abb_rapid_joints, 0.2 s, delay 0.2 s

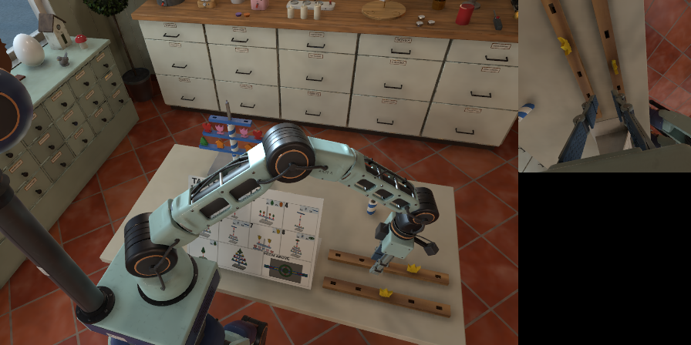R joints 57 56 -15 74 19 62 13, 282 -499 118, 0 19 -98, -100 0 0, 34. Torso joints 372. Base. Camera -293 -397 1065, 64 25 -72, 29 -95 -8
MoveAbsJ [56.7,55.5,-14.8,74.5,18.8,62.3,13.3], vmax, fine, tool0;
g_MoveTo 33.6;
Set_torso [372.2];
Set_base [0.0,0.0,0.0];

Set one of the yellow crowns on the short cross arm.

MoveAbsJ [63.1,65.4,-14.4,64.2,19.1,64.1,9.4], vmax, fine, tool0;
Set_base [0.0,0.1,0.0];
